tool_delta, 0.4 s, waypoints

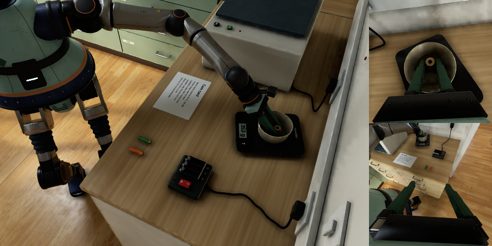R -491 504 552, 76 65 -4, -14 10 -99, 80. L 282 797 589, 61 73 -31, -45 0 -89, 27. Camera 1654, -2 79 62, 100 2 0

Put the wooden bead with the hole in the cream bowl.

R500500500 L499499501500500500515
